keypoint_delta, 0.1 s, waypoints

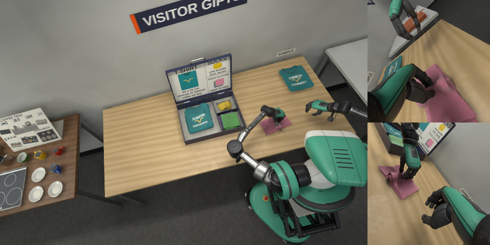R 649 1342 719, -9 99 10, -71 -13 69, 25, tips 15 27 124, 21 67 125, 4 67 125, -13 68 122, -28 70 109. L 451 1419 713, 1 100 1, -96 1 -29, 10, tips 15 -32 125, 21 -57 126, 4 -58 126, -13 -50 122, -28 -51 109. Base. Camera 2270, -14 87 47, 99 16 0

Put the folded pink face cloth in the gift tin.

R500500500503500498496499504t500500500i500500500m500500500r500500500l500500500 L498484500512500504493500498t500494499i500504499m499503498r500501500l500501500 B500500500
